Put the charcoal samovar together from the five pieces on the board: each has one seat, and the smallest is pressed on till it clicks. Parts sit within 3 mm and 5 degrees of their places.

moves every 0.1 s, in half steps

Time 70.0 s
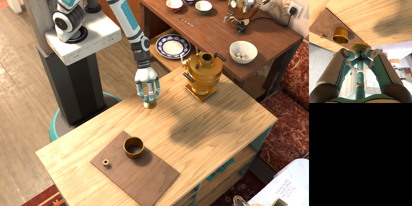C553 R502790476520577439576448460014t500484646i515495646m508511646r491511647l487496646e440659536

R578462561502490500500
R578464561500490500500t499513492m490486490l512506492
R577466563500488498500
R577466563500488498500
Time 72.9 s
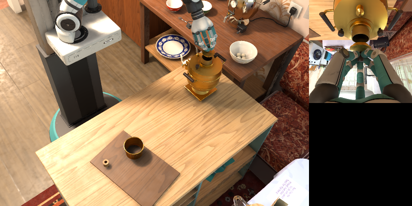C553 R569764533539577450585448487014t500484646i515495646m508511646r491511646l487496646e458668556

R502508502494500497500t498514493m491487491
R499514506485500490500t498514492
R499518508480500485500t498514492r515482485
R496520510476500482500t498514492
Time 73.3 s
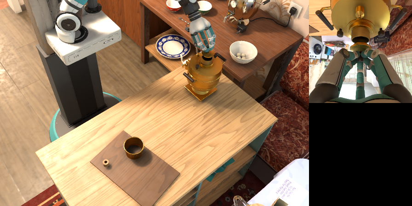C553 R568766534545567441580440493013t500484646i515495646m508511646r491511646l487496646e459669558

R497520508478500484500t498514492i479506486
R499516506485500490500t498514492
R501516504493500495500t498514492
R502516502t498514492
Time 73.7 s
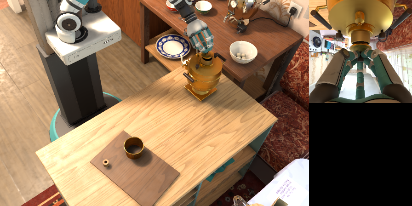C553 R568769535550558435576434499013t500484646i515495646m508511646r491511646l487496646e460670561

R502516500504500503500t498514492
R502512500509500507500t498514492m492487491l512505493
R504510499511500510500t498514492
R506508499513500510500t498514492
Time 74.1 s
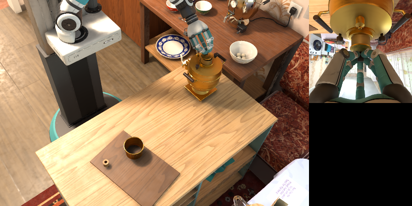C553 R568771535547564439579438495014t500484646i515495646m508512646r491511646l487496646e461670560

R507508497513500510500t498514492
R507508497513500510500t498514492
R507508495511500508500t498514492
R507510495511500508500t498514492
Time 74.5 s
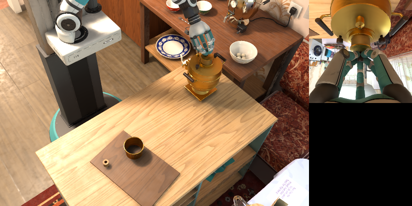C553 R568772534542572445582444490014t500485646i515495646m508512646r491511647l487496646e461670558

Rt498514492
R504506499504498503500t498513492
R504506501t498513492m492486491
Rt498513492r515481484
